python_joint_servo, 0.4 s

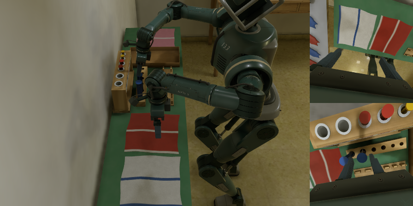R joints 85 33 -84 98 -104 88 -116, 509 -113 177, 21 1 -98, 2 -100 -1, 45. L joints -20 120 26 108 117 -85 28, 394 367 301, 0 0 -100, 0 -100 0, 110. Torso joints 347. Base. Camera 346 1184 1195, 5 -72 -69, -100 -3 -4
right.servo_j([1.491, 0.568, -1.473, 1.707, -1.813, 1.532, -2.024])
right.gripper.move(0.045)
left.servo_j([-0.349, 2.088, 0.459, 1.880, 2.050, -1.481, 0.495])
left.gripper.move(0.110)
torso.move(0.347)
base.move(0.000, 0.000, 0.000)

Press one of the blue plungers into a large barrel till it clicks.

right.servo_j([1.459, 0.563, -1.498, 1.702, -1.851, 1.503, -2.018])
